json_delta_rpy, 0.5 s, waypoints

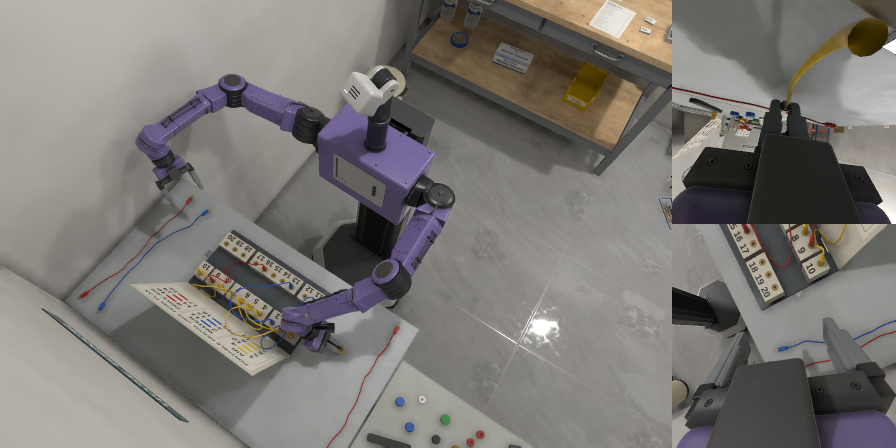R 476 -448 1090, 13 51 -85, 97 -26 0, 93. L 551 231 883, -16 69 -71, -97 -26 -3, 11. Base. Camera 829 405 2477, -36 -25 -90, -59 81 1

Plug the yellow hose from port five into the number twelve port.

{"right": {"position": {"x": -0.9, "y": -0.1, "z": 0.4}}, "left": {"position": {"x": -37.6, "y": -71.3, "z": 100.1}, "rotation": {"roll": -13.9, "pitch": -33.0, "yaw": 22.6}, "grip": 0.00}}
